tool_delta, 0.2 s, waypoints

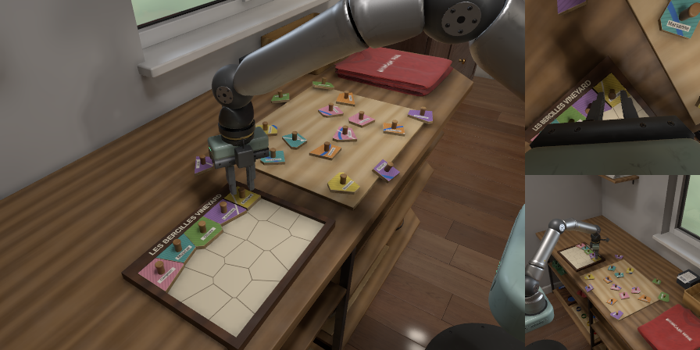R -66 506 648, -1 100 1, 94 1 35, 28. Camera 555, -3 60 80, 100 4 0

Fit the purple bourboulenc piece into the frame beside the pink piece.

R503513483500500500500
